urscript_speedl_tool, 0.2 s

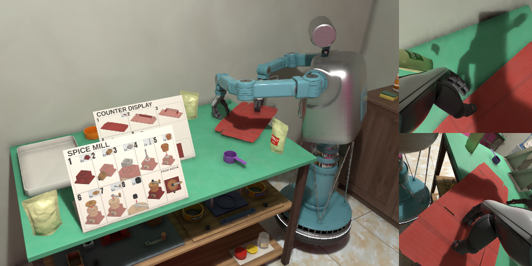R 387 913 1949, 12 96 25, -43 28 -86, 51, tips 15 14 125, 21 80 125, 4 80 125. L 159 909 1814, 48 84 -24, 75 -54 -38, 33, tips 15 -23 124, 21 -71 125, 4 -71 125. Base. Camera 936, 1 49 87, 100 -2 0

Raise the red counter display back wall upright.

speedl(in_tool([-0.001, 0.006, 0.019, 0.00, 0.00, 0.00]), a=5) # right
rq_move(118) # right
set_thumb([0.000, 0.000, 0.000]) # right
set_index([0.000, 0.000, 0.000]) # right
set_middle([0.000, 0.000, 0.000]) # right
speedl(in_tool([-0.002, 0.056, 0.036, 0.00, 0.00, 0.00]), a=5) # left
rq_move(168) # left
set_thumb([0.000, 0.000, 0.000]) # left
set_index([0.000, 0.000, 0.000]) # left
set_middle([0.000, 0.000, 0.000]) # left
set_base([0.000, 0.000, 0.00])
